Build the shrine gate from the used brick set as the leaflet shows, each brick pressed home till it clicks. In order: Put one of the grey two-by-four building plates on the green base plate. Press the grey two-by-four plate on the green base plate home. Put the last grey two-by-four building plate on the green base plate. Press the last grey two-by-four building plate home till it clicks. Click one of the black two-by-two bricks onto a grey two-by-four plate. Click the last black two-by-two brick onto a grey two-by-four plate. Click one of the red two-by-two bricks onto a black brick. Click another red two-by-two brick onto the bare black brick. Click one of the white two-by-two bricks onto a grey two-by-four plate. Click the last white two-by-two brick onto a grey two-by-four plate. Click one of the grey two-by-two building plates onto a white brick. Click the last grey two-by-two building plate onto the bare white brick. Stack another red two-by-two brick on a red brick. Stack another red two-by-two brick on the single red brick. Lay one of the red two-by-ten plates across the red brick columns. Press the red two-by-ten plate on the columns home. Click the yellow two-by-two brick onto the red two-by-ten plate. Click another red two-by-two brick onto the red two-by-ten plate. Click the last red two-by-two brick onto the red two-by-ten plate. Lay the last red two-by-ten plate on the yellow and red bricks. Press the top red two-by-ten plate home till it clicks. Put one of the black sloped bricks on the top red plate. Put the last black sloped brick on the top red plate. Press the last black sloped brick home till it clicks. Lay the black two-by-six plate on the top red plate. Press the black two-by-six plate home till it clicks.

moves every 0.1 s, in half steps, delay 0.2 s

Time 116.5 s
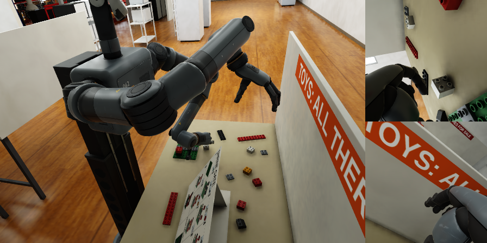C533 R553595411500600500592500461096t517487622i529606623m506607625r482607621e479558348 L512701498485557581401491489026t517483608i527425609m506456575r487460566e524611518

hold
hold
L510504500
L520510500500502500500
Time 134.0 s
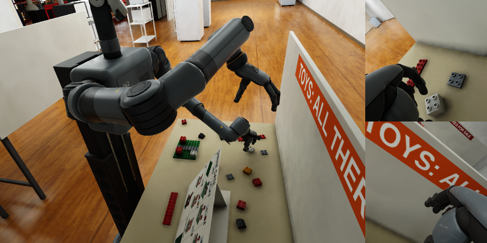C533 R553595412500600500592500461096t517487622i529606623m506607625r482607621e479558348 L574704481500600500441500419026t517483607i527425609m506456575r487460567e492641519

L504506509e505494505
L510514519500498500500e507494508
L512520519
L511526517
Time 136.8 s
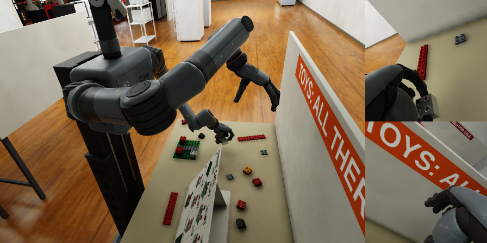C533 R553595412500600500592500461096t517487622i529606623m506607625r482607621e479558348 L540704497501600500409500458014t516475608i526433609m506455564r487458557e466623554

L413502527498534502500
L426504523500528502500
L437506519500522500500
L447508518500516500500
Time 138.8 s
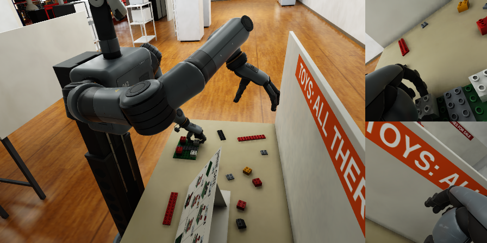C533 R553595412500600500592500461096t517487622i529606623m506607625r482607621e479558348 L505712508500600499400500501015t516475607i526433609m506455563r486458557e451602566

hold
hold
L498508502
L500502500t503489497i499513495
L500500498t501496499i500505499
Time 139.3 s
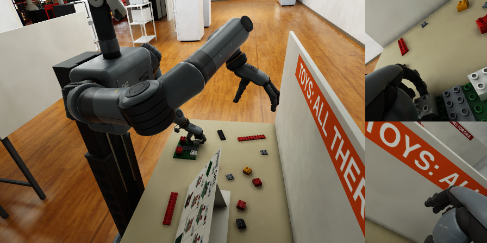C533 R553595412500600500592500461096t517487622i529606623m506607625r482607621e479558348 L505713508500600499400500501015t516475607i526433609m506455563r486458557e450603565

L500498498t500501500i500499500
L498496500t500502500
L498494500t500503499i500498499
L500482500t500503499i500498499
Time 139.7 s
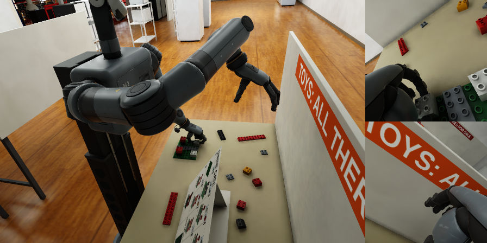C533 R553595412500600500592500461096t517487622i529606623m506607625r482607621e479558348 L505713508500600499400500501016t515476608i526432609m506455563r486458557e451603565

L502470498t500506501i500494500m500501502r500501501
L507458485500506500500t501505501i501494501m500501505r500501505e522472511
L517456467500516500500m500500506r500502506
L530468443500528500500i500498500m500500506r500501506
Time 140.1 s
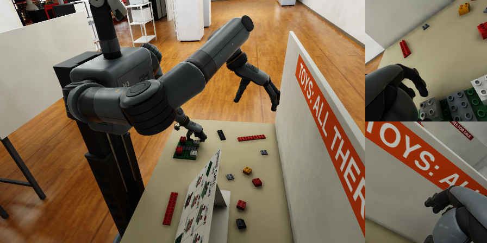C533 R553595412500600500592500461096t517487622i529606623m506607625r482607621e479558348 L505708507500600500400500501023t515481607i526428609m506455564r487458558e451600566

L543484423500540500500t501500500m500500506r500501505
L550496408500550500500m500501505
L553502403500556500500r500500502
L553502405500560500500
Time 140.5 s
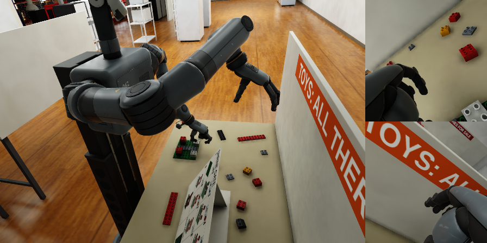C533 R553595412500600500592500461096t517487622i529606623m506607625r482607621e479558348 L512702494500600500403500525026t517483608i527425609m506456572r487460565e460599567

L552502407500560500500e598522469
L550502408500558500500e604516462
L550502408498558500500e605510457
L546502416498552502500
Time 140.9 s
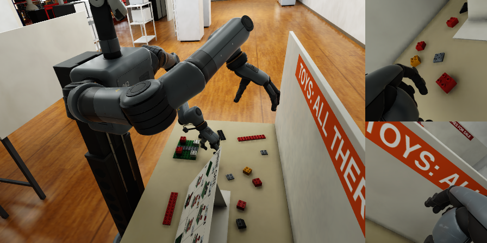C533 R553595412500600500592500461096t517487622i529606623m506607625r482607621e479558348 L523703474500600501423500563026t517483608i527425609m506456574r487460566e478606562

L545500423500544502500
L537502432500534500500
L531504441500528500500
L526506452500520500500
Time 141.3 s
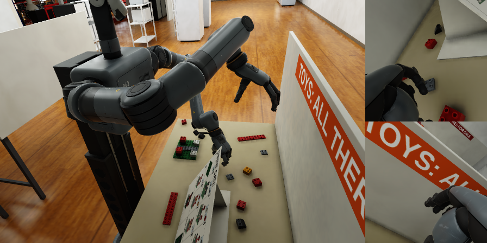C533 R553595412500600500592500461096t517487622i529606623m506607625r482607621e479558348 L533704456500600501450499587026t517483608i527425609m506456574r487460566e500608551

L523508460498514500500
L514514474498508500500
L507516485
L501512494
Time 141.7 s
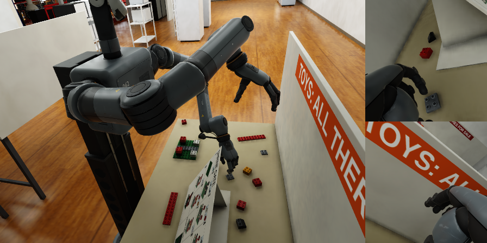C533 R553595412500600500592500461096t517487622i529606623m506607625r482607621e479558348 L539705446500600500463500593026t517483608i527425609m506456574r487460566e511608542

L500504498500500500500
hold
L500498500
L502500498
L506506491
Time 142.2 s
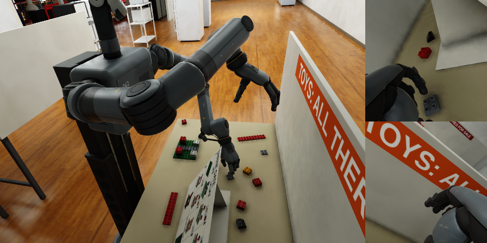C533 R553595412500600500592500461096t517487622i529606623m506607625r482607621e479558348 L539708445500600500464500593026t517483608i527425609m506456574r487460566e512610540

L510514484
L510522482500498500500
L510526484t501497500i500503500
L506526489i500502500
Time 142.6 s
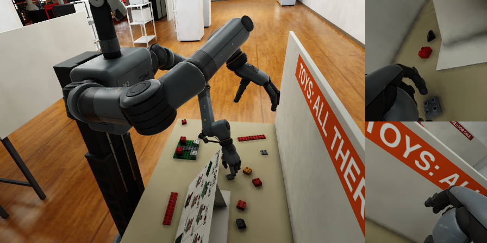C533 R553595412500600500592500461096t517487622i529606623m506607625r482607621e479558348 L541709443500600500463500593026t517483608i527425609m506456574r487460566e512612538

L503522495t500498500i500502500
L500518498i500501500
L500512500t500497499i500504499m500500498r500500498
L500508500t500501500i500501500m500500501r500500501
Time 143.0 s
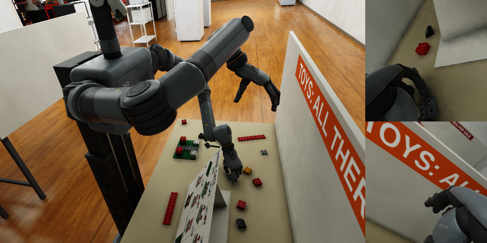C533 R553595412500600500592500461096t517487622i529606623m506607625r482607621e479558348 L542715440500600500463500593022t517480608i526427609m506456574r487460566e512616534

Lt500501500i500499500m500500501r500500501
Li500498501
Lt500499501i500502501
Lt500496501i500504501
Lt500496500i500504500
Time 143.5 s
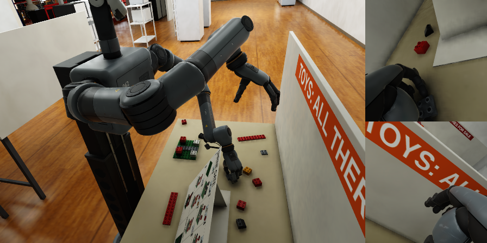C533 R553595412500600500592500461096t517487622i529606623m506607625r482607621e479558348 L542716440500600500463500593021t517480607i526429608m506456575r487460567e512617533

Lt500496500i500505500
Lt500497500i500505500
Lt500501500i500501500
Lt500498499i500503499m500500498r500500498
Lt501495498i500504497m500500497r500500497
Lm500500497
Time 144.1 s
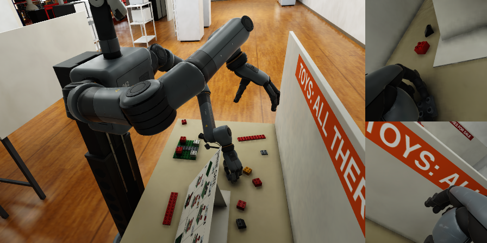C533 R553595412500600500592500461096t517487622i529606623m506607625r482607621e479558348 L542716440500600500463500593016t517477608i526433609m506456575r487460567e512617533

Lt501494499i500506498m500500497r500500497
Lm500500497r500500497
Lm500500497r500500497
hold
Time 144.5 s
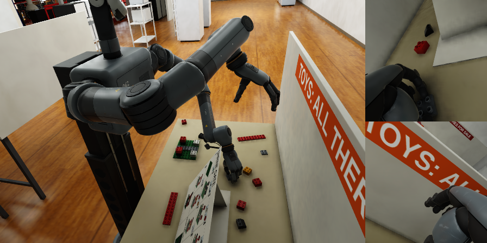C533 R553595412500600500592500461096t517487622i529606623m506607625r482607621e479558348 L542716440500600500463500593014t517475607i526433608m506456571r487460563e512617533

L500500500m500500497r500500497
L500486502
L497470504500498500500
L491456514500492500500m500500497r500499498
L481452533500486502500
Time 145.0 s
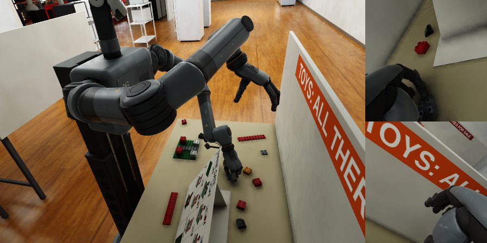C533 R553595412500600500592500461096t517487622i529606623m506607625r482607621e479558348 L542715441500600500463500593014t517475608i526434609m506456567r487460559e512616534

L467462561500474502500
L457478581499464504500m500499499r500499499e428486573
L447490597499456504500e407488575
L443492607499448504500e393484572
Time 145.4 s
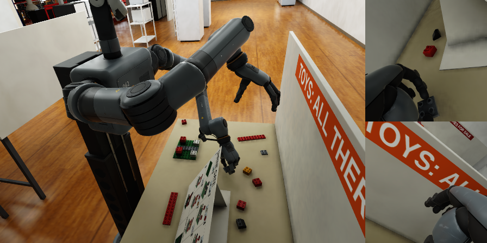C533 R553595411500600500592500461096t517487622i529606623m506607625r482607621e479558348 L538706447499600500453500588014t517475608i526434609m506456564r487459557e507612543

L441496608499442504500e386480566
L441496604497442504500
L443496605497444504500
L446496601497448504500
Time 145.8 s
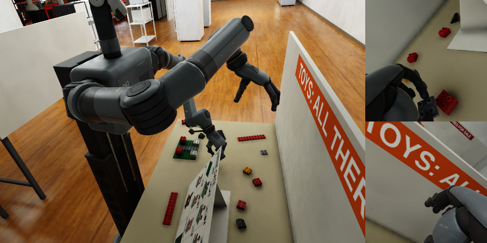C533 R553595412500600500592500461096t517487622i529606623m506607625r482607621e479558348 L526704469497600498424499565014t517475608i526434609m506455564r487458556e485608559

L450496592498452502500
L454498584498458502500e425462517
L458500575498466502500e440462512
L464502566500474500500
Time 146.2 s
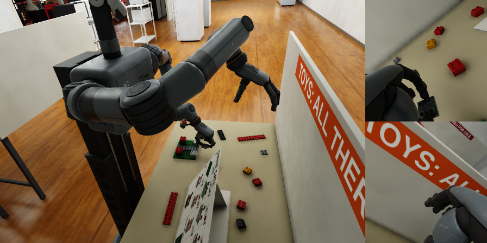C533 R553595412500600500592500461096t517487622i529606623m506607625r482607621e479558348 L515702490496600494405498532014t517475608i526434609m506455564r487458556e464600566

L471504553500480500500
L477508542500486500500
L484514529500492500500
L490516516
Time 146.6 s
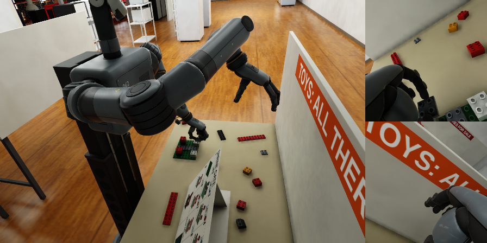C533 R553595412500600500592500461096t517487622i529606623m506607625r482607621e479558348 L507702504497600492401498512014t517475608i526434609m506455564r487458556e453593568

L496512507
hold
hold
hold
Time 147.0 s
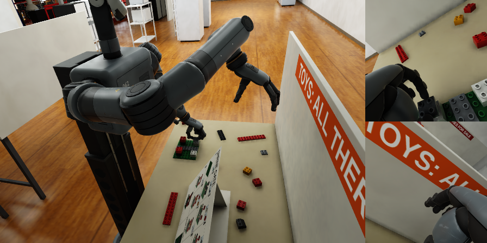C533 R553595412500600500592500461096t517487622i529606623m506607625r482607621e479558348 L505705508497600491400498509014t517475608i526434609m506455564r487458556e448594568

L500506500495500503500
L500512500493500505500
L502514500
L502512498
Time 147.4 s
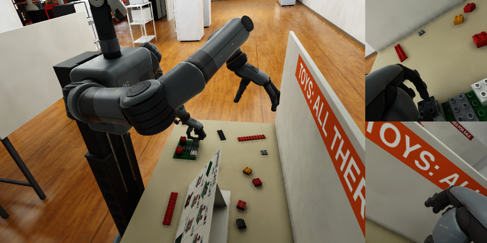C533 R553595412500600500592500461096t517487622i529606623m506607625r482607621e479558348 L505706508496599489400497509014t517475608i526434609m506455564r487458556e448594568

L500508498
L498504500
hold
hold
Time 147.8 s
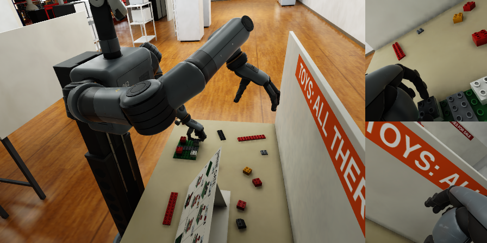C533 R553595412500600500592500461096t517487622i529606623m506607625r482607621e479558348 L505708508495599488400496509014t517475608i526434609m506455564r487458556e448596567

L498510502t501490496i499510496r500499501e502506498
L498516502t502485494i499515494e498510498
L496520501e495516495
L495522503i499515493r500500499e495516495
L495522503
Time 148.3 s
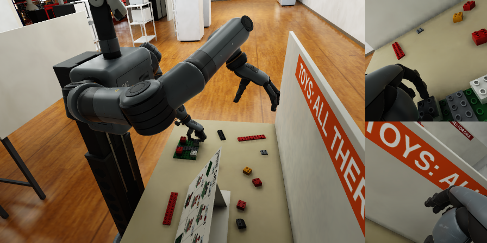C533 R553595412500600500592500461096t517487622i529606623m506607625r482607621e479558348 L505709508495599488400496509014t517475608i526433608m506455564r486457557e448597567

hold
hold
hold
L498510502
L500502500t502489497i499512496
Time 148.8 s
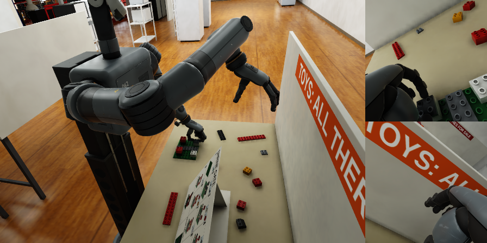C533 R552595411500600500592500461096t517487622i529606623m506607625r482607621e479558348 L505709508496599488400497509014t517475606i526433608m506455564r486457556e448597567

L500498500t501496499i500504499
L500496500t500501499i500499499
Lt500502499i500498499
L498494498i500497500
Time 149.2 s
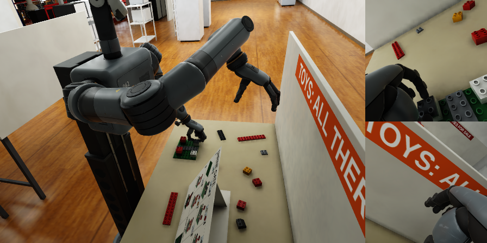C533 R553595412500600500592500461096t517487622i529606623m506607625r482607621e479558348 L505709508495599488400496509014t517475607i526433609m506455564r486457556e448597567

L498482498t500505501i500494501m500501503r500501502
L502468498t500506501i500494501m500500506r500502506
L517460495i500495501m500500506r500503507
L537458487500498500500m500500506r500501506e545472509
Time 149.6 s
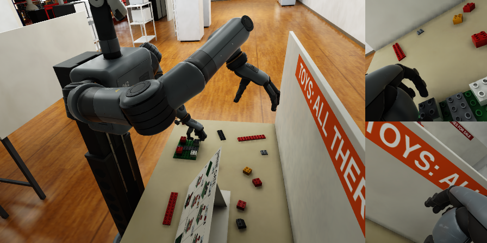C533 R553595412500600500592500461096t517487622i529606623m506607625r482607621e479558348 L505706508495599488400496509020t517479607i526429608m506456565r487458557e448595567

L562472478502496498500m500500505r500500505e560496504
L584490470504494499500m500500504e570524496
L603500464504494499500
L613504460504492499500
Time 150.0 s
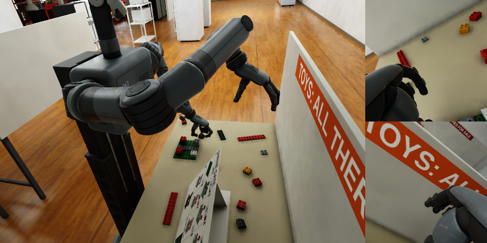C533 R553595412500600500592500461096t517487622i529606623m506607625r482607621e479558348 L515699504496599489400497507025t517482607i527425609m506456573r487460565e457591569

L615508459507490497500
L613508458507490497500e569566463
L615506459507490497500e573560456
L617506459506490499500
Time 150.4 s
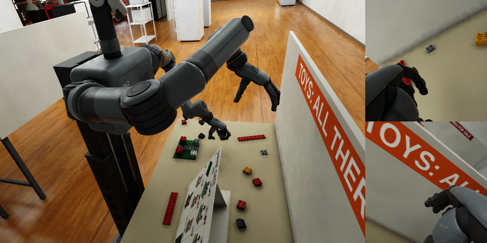C533 R553595412500600500592500461096t517487622i529606623m506607625r482607621e479558348 L539701496498600493400498500025t517482607i527425609m506456574r487460566e471603565

L613506458504492499500
L606504461505492497500
L595504467505492497500
L586504469504494499500e554530446
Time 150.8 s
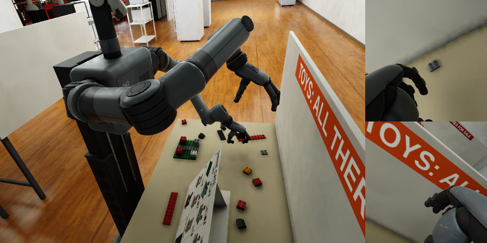C533 R553595412500600500592500461096t517487622i529606623m506607625r482607621e479558348 L563702487498600496400498493026t517482607i527425609m506456574r487460566e486615554

L573504474502494498500e549520451
L566504477
L553510480502498498500
L542512486502498498500
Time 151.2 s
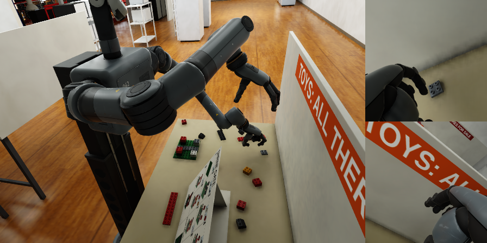C533 R553595412500600500592500461096t517487622i529606623m506607625r482607621e479558348 L581703481499600499401499488026t517482607i527425609m506456574r487460566e498622542

L528514492
L515516495
L505512497
hold
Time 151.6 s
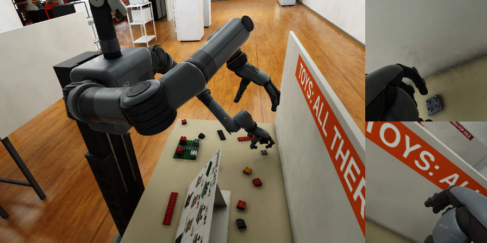C533 R553595412500600500592500461096t517487622i529606623m506607625r482607621e479558348 L589706479499600500401499487026t517482607i527425609m506456574r487460566e503625535

hold
L507508504500498500500
L517516506
L522522504500498500500
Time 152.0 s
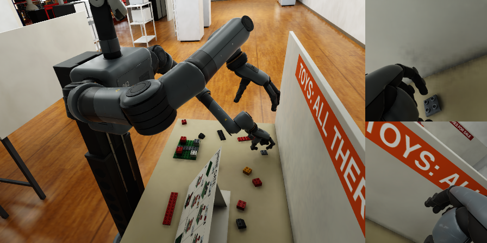C533 R553595412500600500592500461096t517487622i529606623m506607625r482607621e479558348 L590707479500600500401500487026t517482607i527425609m506456574r487460566e503626533

L520526504t501498500i500502500
L512526502i500502499
L504522503i500502500
L500518500t500499500i500502499
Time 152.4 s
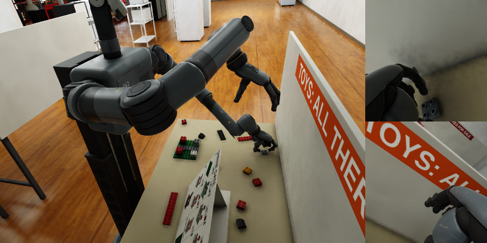C533 R553595412500600500592500461096t517487622i529606623m506607625r482607621e479558348 L594713479499600500401499486024t517482607i526426609m506456574r487460566e505628529

L500512500t500497500i500504499m500500498r500500498
Lt500499500i500501500m500500501r500500501
L500502500i500499501r500500501
L500502500500498500500t500499500i500501501
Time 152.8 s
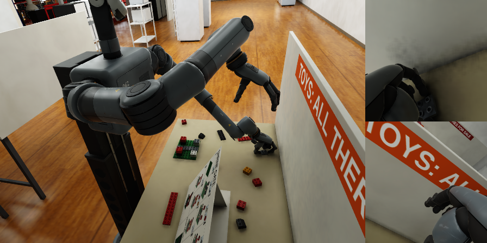C533 R553595412500600500592500461096t517487622i529606623m506607625r482607621e479558348 L594716480500600500401500486020t517479607i526429608m506456573r487460566e505629527

Lt500496500i500504501
hold
Lt500496500i500505500
Lt500501500i500501500
Lt500499499i500502499m500500499r500500499
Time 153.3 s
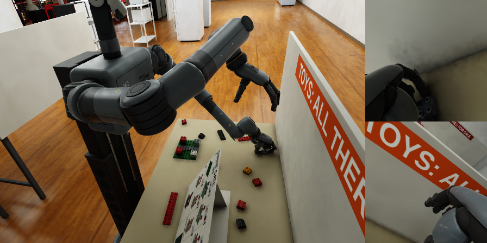C533 R553595412500600500592500461096t517487622i529606623m506607625r482607621e479558348 L594716480500600500401500485016t517477607i526432609m506456575r487460567e505629526

Lt501496499i500504498m500500497r500500497
Lt501494499i500505498
Lm500500497r500500497
Lt500494499i499506499m500500497r500500497
Lm500500497r500500497
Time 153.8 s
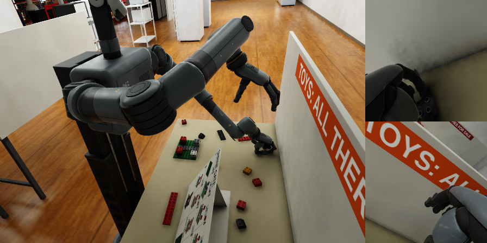C533 R553595412500600500592500461096t517487622i529606623m506607625r482607621e479558348 L594716480500600500401500485015t517476607i526433608m506456572r487460564e505629526

Lm500500497r500500497
hold
L500500500m500500497r500500497
L500486500
